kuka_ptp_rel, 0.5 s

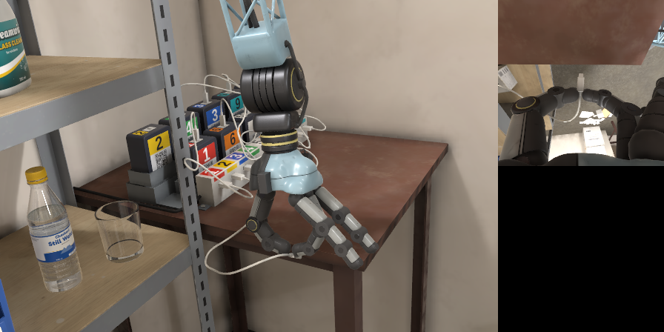R joints -18 73 -8 115 104 18 97, 491 123 15, -11 15 -98, -99 11 13, 4, tips 0 -16 158, 30 126 155, 0 12 160, -30 124 157. Torso joints 821. Base. Camera 191 822 484, 43 -82 -37, -90 -43 -9

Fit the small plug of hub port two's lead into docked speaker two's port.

PTP_REL {A1 -1.57, A2 0.06, A3 -3.02, A4 1.77, A5 6.79, A6 1.74, A7 -6.48}
GRIP(0.0)
